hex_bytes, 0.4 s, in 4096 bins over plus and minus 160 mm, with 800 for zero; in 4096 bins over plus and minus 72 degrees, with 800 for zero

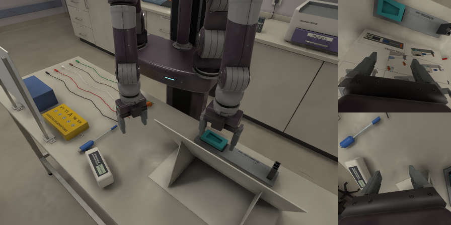R -118 545 547, -1 100 1, 84 0 54, 75. L 166 488 437, 0 100 0, 83 0 -55, 94. Base. Camera 683, 2 66 75, 100 -3 0

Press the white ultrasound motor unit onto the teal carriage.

7A068E8617F07FBB7C32A800800800800800800000800800800
